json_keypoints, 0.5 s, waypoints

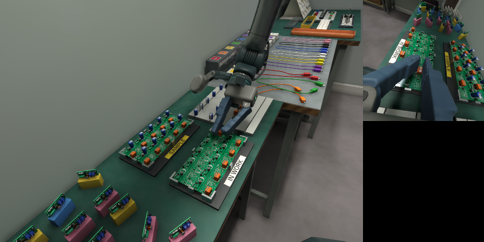R 528 134 54, -9 85 -53, 99 11 1, 9. Base. Camera 285 518 424, 57 -57 -59, -75 -65 -9
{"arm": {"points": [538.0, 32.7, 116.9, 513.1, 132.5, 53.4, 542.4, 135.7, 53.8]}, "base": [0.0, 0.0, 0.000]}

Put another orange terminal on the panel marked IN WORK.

{"arm": {"points": [537.4, 33.8, 113.6, 517.3, 134.1, 50.0, 537.7, 136.3, 50.3]}, "base": [-0.2, 0.6, 0.000]}
